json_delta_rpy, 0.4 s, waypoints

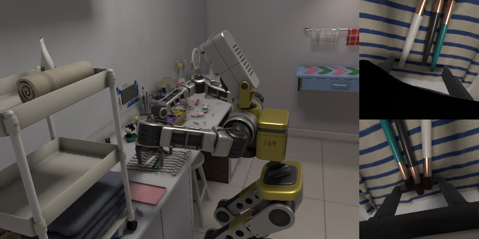R 449 -16 778, 0 0 -100, 100 5 0, 76. L 446 124 789, 0 0 -100, -100 -5 0, 97. Base. Camera -159 1219 1492, 35 -86 -37, -93 -36 -6

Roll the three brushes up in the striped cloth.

{"right": {"position": {"x": 0.4, "y": 30.4, "z": -0.2}, "rotation": {"roll": 0.3, "pitch": -0.1, "yaw": 0.0}}, "left": {"position": {"x": 1.2, "y": -0.7, "z": -12.4}}}
